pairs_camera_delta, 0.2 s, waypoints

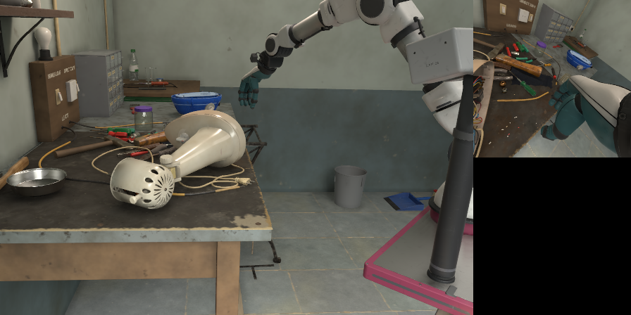R 39 -189 1479, -13 96 25, -49 -28 82, 44, tips 15 17 124, 21 76 125, 4 76 125, -12 76 122. Camera 457, 3 -95 -30

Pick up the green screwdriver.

position x=-92 y=+30 z=+62 rotation rx=-0.9 ry=+5.1 rz=+3.8 grip=-4 thumb thumb_x=+0 thumb_y=+2 thumb_z=+0 index index_x=+0 index_y=-2 index_z=+0 middle middle_x=+0 middle_y=-3 middle_z=-1 ring ring_x=+0 ring_y=-1 ring_z=+0
